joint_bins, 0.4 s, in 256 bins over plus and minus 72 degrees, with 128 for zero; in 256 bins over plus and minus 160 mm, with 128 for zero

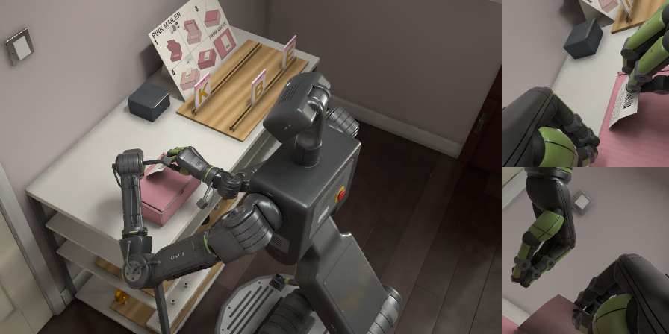R joints 25 14 -69 112 -60 -70 72, 480 28 913, 85 4 -52, 52 8 85, 0, tips 15 40 123, 21 51 125, 4 51 125, -12 47 121, -28 49 110. L joints 46 33 -39 103 56 -74 2, 527 112 902, 7 -7 -100, -72 69 -10, 0, tips 14 -39 124, 21 -49 125, 4 -49 125, -13 -51 122, -27 -53 109. Torso joints 381. Base. Camera -375 861 2221, 36 -56 -75, -82 -58 4

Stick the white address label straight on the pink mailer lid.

121 131 122 122 109 128 144 0 128 128 128 128 128 128 128 128 128 128 128 128 128 128 128 128 128 128 128 128 128 128 0 128 128 128 128 128 128 128 128 128 128 128 128 128 128 128 128 128 128 128
